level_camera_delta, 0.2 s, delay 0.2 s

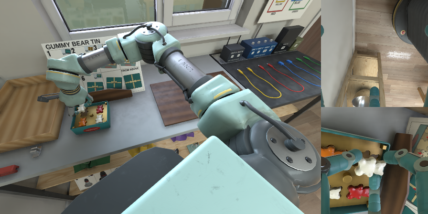R -371 444 371, -36 91 20, 3 -21 98, 38, tips 0 -29 146, 20 12 145, -25 14 146. L -461 356 -179, 0 100 0, 58 0 82, 142, tips 0 82 147, 71 -41 147, -71 -41 147. Base. Head -37 50. Camera 524, 0 77 64, 100 0 0

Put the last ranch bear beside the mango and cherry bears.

R499509501500497500485t500503499i501501500m503495498 L500500500 B500500500
